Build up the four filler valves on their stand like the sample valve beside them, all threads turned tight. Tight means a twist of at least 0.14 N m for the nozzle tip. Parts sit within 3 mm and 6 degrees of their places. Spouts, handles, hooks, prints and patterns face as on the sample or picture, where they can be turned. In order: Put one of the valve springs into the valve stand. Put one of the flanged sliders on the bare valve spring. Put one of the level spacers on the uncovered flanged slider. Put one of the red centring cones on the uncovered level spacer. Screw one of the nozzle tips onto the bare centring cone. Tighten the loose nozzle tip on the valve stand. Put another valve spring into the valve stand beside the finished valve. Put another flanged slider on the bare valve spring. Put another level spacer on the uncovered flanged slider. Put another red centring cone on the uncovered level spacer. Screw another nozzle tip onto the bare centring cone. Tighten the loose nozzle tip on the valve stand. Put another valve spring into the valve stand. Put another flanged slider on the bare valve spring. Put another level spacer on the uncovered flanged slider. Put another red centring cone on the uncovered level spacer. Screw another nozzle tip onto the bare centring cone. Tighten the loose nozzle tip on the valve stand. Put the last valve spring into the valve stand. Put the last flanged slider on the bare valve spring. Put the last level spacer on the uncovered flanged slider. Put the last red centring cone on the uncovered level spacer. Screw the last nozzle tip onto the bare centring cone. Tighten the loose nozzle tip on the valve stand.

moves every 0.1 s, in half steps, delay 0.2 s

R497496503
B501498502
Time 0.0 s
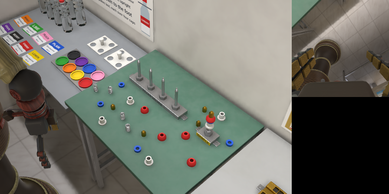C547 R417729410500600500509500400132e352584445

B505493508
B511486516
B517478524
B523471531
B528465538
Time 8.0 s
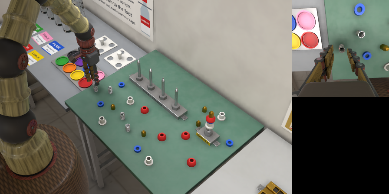C547 R430788548501600499565499424038e410635487

hold
hold
hold
R500496497
R501494496
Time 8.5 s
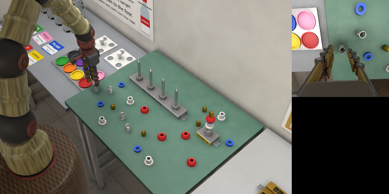C547 R430788548500600500565500424038e410635487

hold
hold
hold
R501502493
R502510487
R502524487
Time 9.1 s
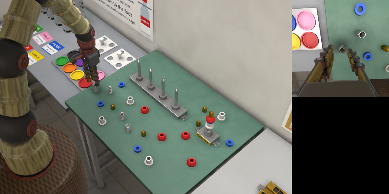C547 R430788548500600500565500424038e411635487

R501536493499502501462
R501534496
R500522497
R499508496
hold
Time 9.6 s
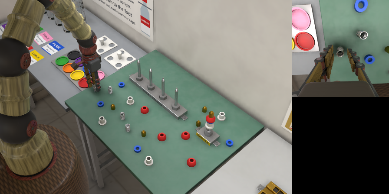C547 R431796547500600499564499423038e413639491

hold
hold
hold
hold
R508476500
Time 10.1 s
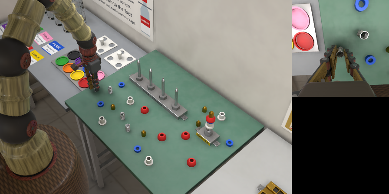C547 R430796546500600499564500423020e413639491

R518454502
R541430507
R562420512
R578416519
R583422519
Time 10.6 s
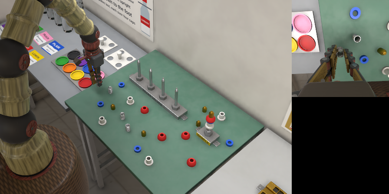C547 R438784548500600500564500423019e414634485

R588426521
R589428522
R590432521
R593436521
R596442521
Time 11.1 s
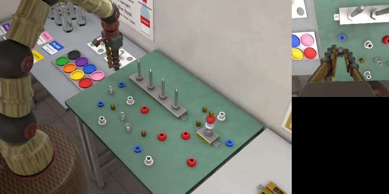C547 R461766554499600499564500423019e422631481

R595448522
R578462516
R556478512
R527488504
hold
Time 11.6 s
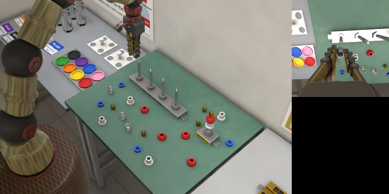C547 R483755560499600499564500423019e431635483

R499496496501500499500
hold
R500500497
R497506497
R494514497
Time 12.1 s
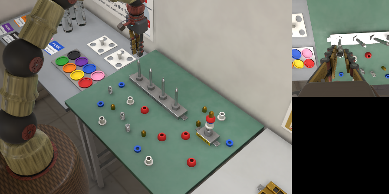C547 R484755560500600500564500423019e432635483

R494520494
R496526496
R500528497
R500530497
R500534497
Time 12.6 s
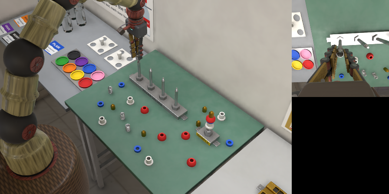C547 R483760560500600499564500423019e432636484

R500542497
R499558496
R500570497
R499572496
R499564496500500500510
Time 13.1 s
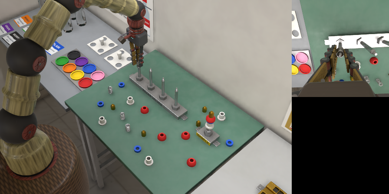C547 R483775560500600500564500423019e435643489

R499544496
R499526496
hold
R500500497
hold
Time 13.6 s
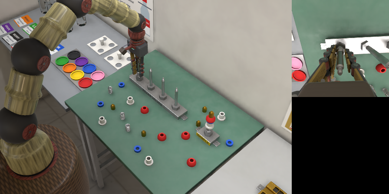C547 R483787560500600499564500423029e438649493

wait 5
R499496496
hold
hold
hold
R500476497500500500513
R499454496
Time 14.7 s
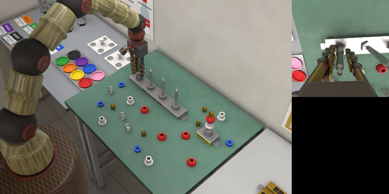C547 R483787560500600500564500423029e438649493

R500422497
R499404496
R499398496
R494414489
R479448464500500500500
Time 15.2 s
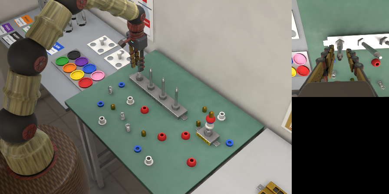C547 R483773560500600500564500423037e435642488

R462476436
R448500413
R443506408
R443516408
R444522409
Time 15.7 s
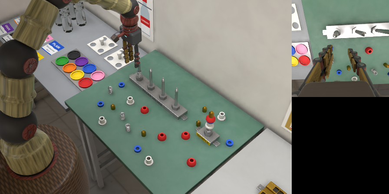C547 R475762546500600500564500423042e425628474

R446528410
R446530410
R446534410
R446536413
R447540415
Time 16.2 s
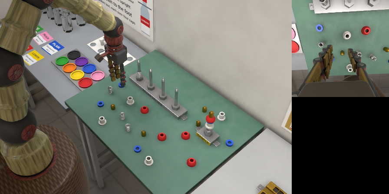C547 R460769523500600500564500423042e418622463

R448544416
R451550419
R455554426
R467550446
R480538469
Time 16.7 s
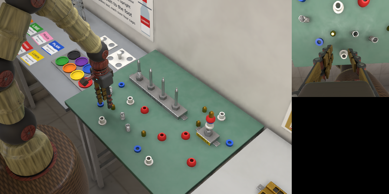C547 R446782502500600500564500423042e415623458

R492520486
hold
hold
hold
R501520499
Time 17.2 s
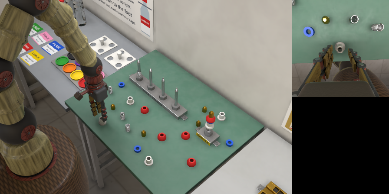C547 R442789496500600500564500423042e417625460

R501544499501500501460
R501542499500500500460
R501522499500500500460
R499506499
R497500494501500499464
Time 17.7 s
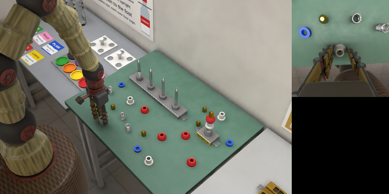C547 R443796496500600500564500423040e421630465

R499496496501500499500
Re513500513
hold
hold
hold
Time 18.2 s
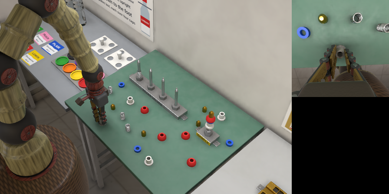C547 R442797496500600500564500423021e421630466

hold
R504480504
R511462514
R524442536
R535434553
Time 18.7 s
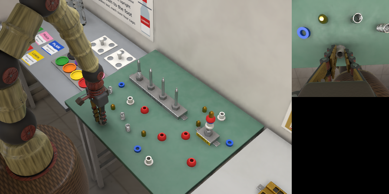C547 R443795497500600500564500423021e420628464

R543430567
R546436573
R547440574
R549442575
R549444575
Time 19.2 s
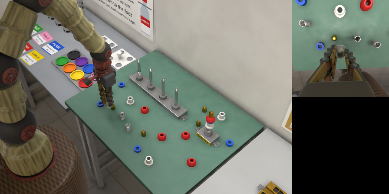C547 R453779513500600500564500423021e419624464

R550446577
R552450578
R553454580
R553456580
R554460581
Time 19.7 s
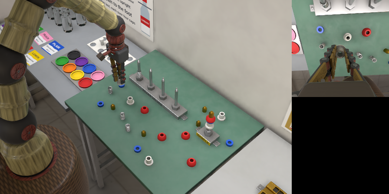C547 R467766534500600499564500423021e423626471

R554466581
R553474580
R540484564
R528492543
R513496518
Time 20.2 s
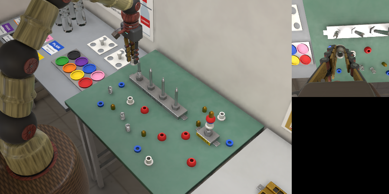C547 R481758556500600499564500423021e431634482

hold
hold
hold
R500508497
R501518499
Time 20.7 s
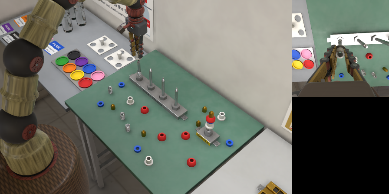C547 R484757560500600500564500423021e432635484

R500528497
R500530497
R499536496
R499540496
R499552496
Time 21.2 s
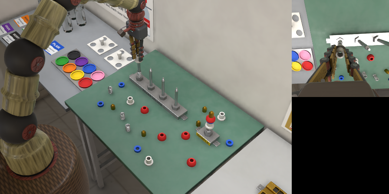C547 R484764560500600500564500423021e433639486

R500558494500500500511
R500550494
R499530496
R499512496
R499500496
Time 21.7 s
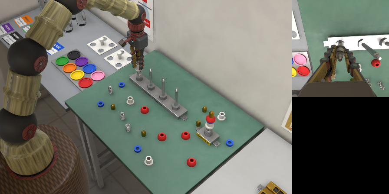C547 R484778560500600500564500423021e436645490

hold
hold
hold
hold
R500478497500500500515
R500456497
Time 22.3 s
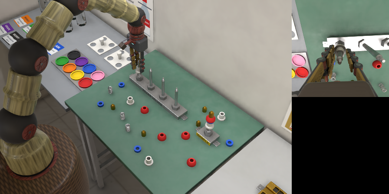C547 R484779560500600500564500423032e436645490

R500428497
R494416494
R480432491
R460468488
R441516485
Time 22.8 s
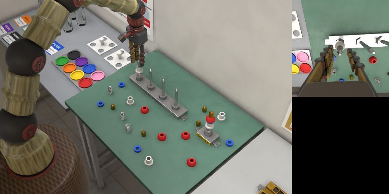C547 R483766560500600500564500423041e433639486

R432550485
R437578481
R446586483
R458592486
R463588488
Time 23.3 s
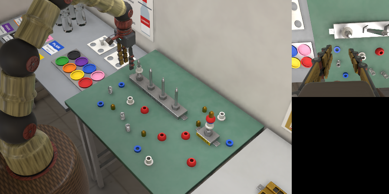C547 R468775557500600500564499423047e427638487

R475570491501500501500
R486548494
R496522496
hold
hold
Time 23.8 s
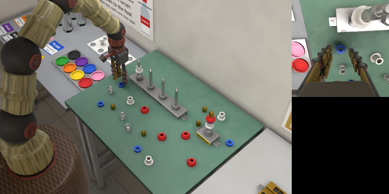C547 R461794555500600500564500423047e428646493

hold
R500512497
R501526496500500500460
R501526496500500500460
R503512497501500499460
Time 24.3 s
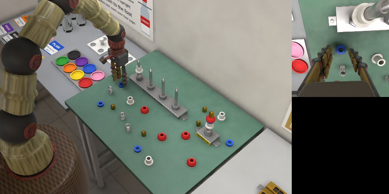C547 R461796554500600500564500423047e429647494

hold
hold
R499494499500500500460
hold
hold
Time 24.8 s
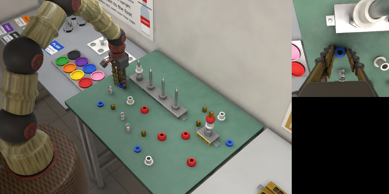C547 R461799554500600500564500423029e429648495

hold
hold
R500480497
R503458497
R506428497
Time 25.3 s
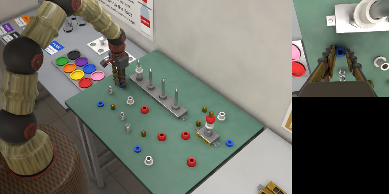C547 R461799554500600500564500423028e429648494

R509408497
R516396502
R524396504
R535402507
R548410509
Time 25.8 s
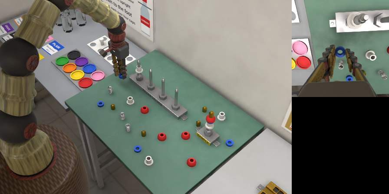C547 R464778555500600500564500423028e426637486

R565426515
R575444516
R565472515
R548490509
R523498503
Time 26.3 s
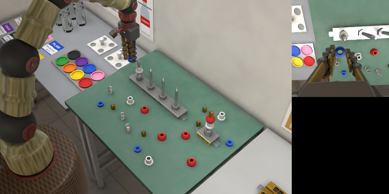C547 R479760559499600500564500423028e431635484

hold
hold
R499496496
hold
R503500497
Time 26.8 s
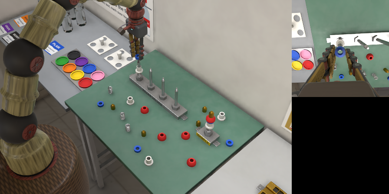C547 R483759560500600500564500423028e432636484

hold
R500498497
hold
hold
R499506496
R499516496
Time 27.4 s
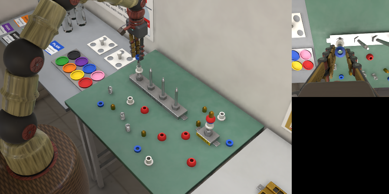C547 R484760560500600500564500423028e432637485

R499526496
R500528497
R500532497
R500534497500500500511
R499534496
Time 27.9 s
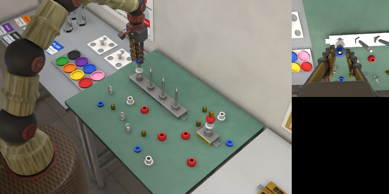C547 R484767560500600500564500423028e434640487

R500526497
R499510496
R499500496
hold
hold
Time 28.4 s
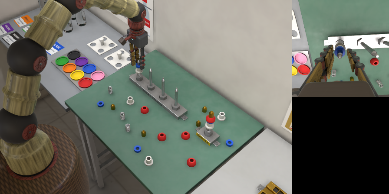C547 R484773560500600499564500423039e435642488

hold
hold
R500478497503500500516
R500458497
R501440490500500500500
R502440476
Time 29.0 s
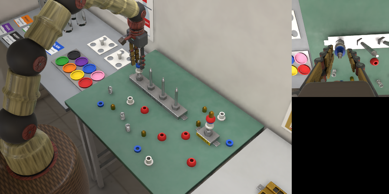C547 R484771560500600500564500423039e434640487

R508456448
R512480418
R512506398
R514524397
R512542404
